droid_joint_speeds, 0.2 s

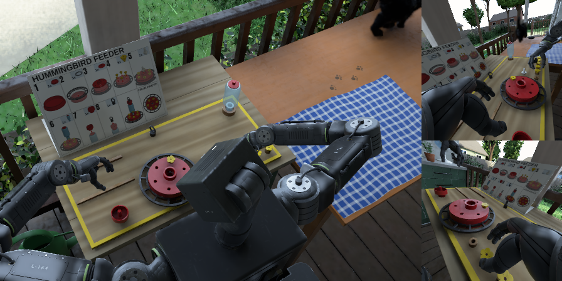R joints 71 80 -106 114 111 -21 -11, 402 -247 62, -21 41 -89, 89 45 0, 36, tips 12 15 104, 20 64 105, 5 63 105, -8 34 56, -18 33 49. L joints 97 58 -113 108 120 -33 -1, 470 127 173, -32 -38 -87, -77 64 0, 50, tips 13 -8 104, 20 -71 105, 5 -70 105, -8 -34 55, -18 -33 50. Torso joints 760. Base. Camera -196 277 1281, 47 -36 -81, -51 -85 8

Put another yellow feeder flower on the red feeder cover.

[0.00, 0.00, 0.00, 0.00, 0.02, 0.00, -0.02, 0.55, 0.000, 0.000, 0.000, 0.000, 0.000, 0.000, 0.000, 0.000, 0.000, 0.000, 0.000, 0.000, 0.000, 0.000, 0.000, 0.00, 0.00, 0.00, 0.00, 0.00, 0.00, 0.00, 0.38, 0.000, 0.000, 0.000, 0.000, 0.000, 0.000, 0.000, 0.000, 0.000, 0.000, 0.000, 0.000, 0.000, 0.000, 0.000, 0.000, 0.000, 0.000, 0.00]
